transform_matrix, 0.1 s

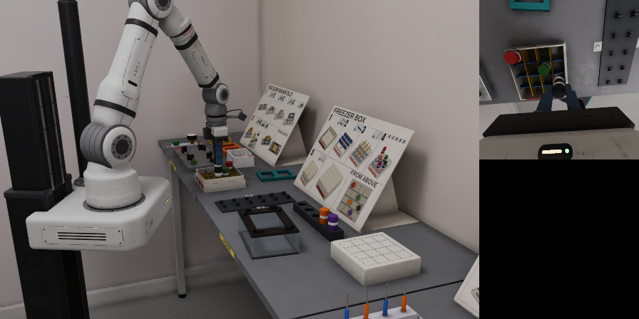R 289 352 952, -1 0 -100, 41 -91 0, 24. Base. Camera 554 -1178 1410, -12 95 -28, 99 12 -3
matrix: 0.910 0.414 -0.006 0.289 0.414 -0.910 -0.004 0.352 -0.007 0.001 -1.000 0.952; gripper: 0.024
base: 0.000 0.000 0.000

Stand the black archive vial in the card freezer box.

matrix: 0.910 0.414 -0.005 0.289 0.414 -0.910 -0.004 0.352 -0.006 0.001 -1.000 0.951; gripper: 0.020
